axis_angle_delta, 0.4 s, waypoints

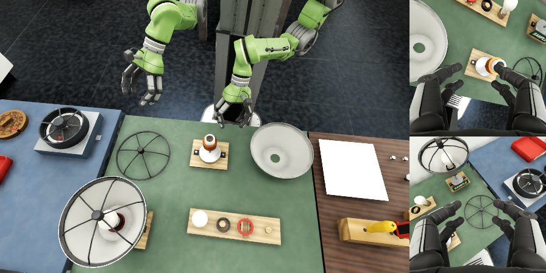R 479 -245 340, 62 -25 -74, -38 -93 0, 57, tips 18 -37 146, 18 36 147, -18 36 147, -18 -36 147. L 405 50 207, 45 -1 -89, 44 -87 24, 57, tips 18 36 146, 18 -37 146, -18 -36 146, -18 36 146. Base. Camera 845 98 890, -46 -16 -88, -29 96 -2

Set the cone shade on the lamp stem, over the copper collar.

right position: 0.0 0.0 0.0; gripper: 5.8; thumb: 0.0 -0.1 0.0; index: 0.0 0.0 0.0; middle: 0.0 0.0 0.0; ring: 0.0 0.0 0.0
left position: -3.6 3.8 -0.4; rotation: -0.27 -0.07 0.96 32.0; gripper: 5.7; thumb: 0.0 0.0 0.0; index: 0.0 0.0 0.0; middle: 0.0 0.0 0.0; ring: 0.0 0.1 0.0
base: 0.0 0.0 0.0
